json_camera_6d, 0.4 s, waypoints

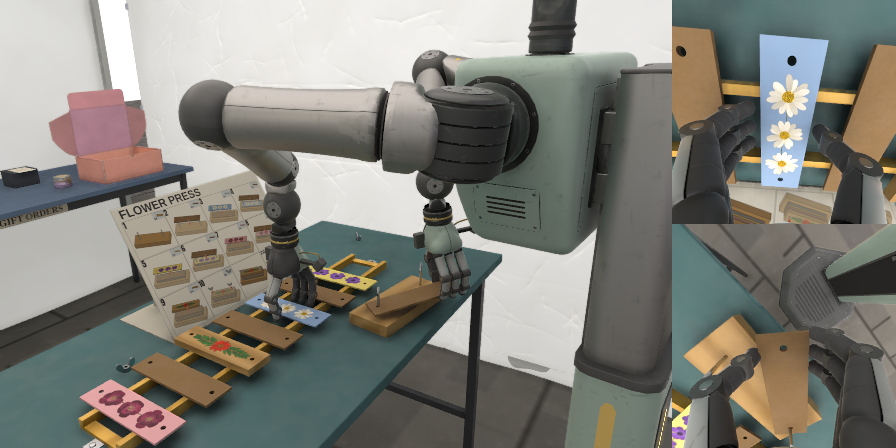R 235 132 1105, 15 94 32, 30 26 -92, 53, tips 0 -36 145, 23 35 146, 0 35 146, -23 35 147. L -100 180 1112, 4 94 34, -56 30 -77, 66, tips 0 43 145, 23 -41 147, 0 -41 147, -23 -41 147. Base. Camera 554, -3 -95 -32
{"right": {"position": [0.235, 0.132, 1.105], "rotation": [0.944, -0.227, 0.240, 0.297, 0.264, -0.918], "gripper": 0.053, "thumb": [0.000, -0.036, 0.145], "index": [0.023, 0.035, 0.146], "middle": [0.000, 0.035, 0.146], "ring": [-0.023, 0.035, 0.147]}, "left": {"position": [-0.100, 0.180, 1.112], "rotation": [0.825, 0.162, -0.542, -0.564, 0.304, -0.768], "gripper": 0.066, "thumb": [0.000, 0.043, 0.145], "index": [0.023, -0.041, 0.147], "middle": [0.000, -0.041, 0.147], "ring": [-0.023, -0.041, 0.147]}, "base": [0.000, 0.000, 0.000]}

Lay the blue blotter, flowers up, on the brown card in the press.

{"right": {"position": [0.228, 0.117, 1.119], "rotation": [0.903, -0.254, 0.347, 0.407, 0.247, -0.879], "gripper": 0.038, "thumb": [0.000, -0.021, 0.142], "index": [0.023, 0.026, 0.145], "middle": [0.000, 0.026, 0.145], "ring": [-0.023, 0.027, 0.146]}, "left": {"position": [-0.100, 0.180, 1.113], "rotation": [0.825, 0.162, -0.542, -0.564, 0.304, -0.768], "gripper": 0.066, "thumb": [0.000, 0.042, 0.145], "index": [0.023, -0.042, 0.147], "middle": [0.000, -0.042, 0.147], "ring": [-0.023, -0.042, 0.147]}, "base": [0.000, 0.000, 0.000]}
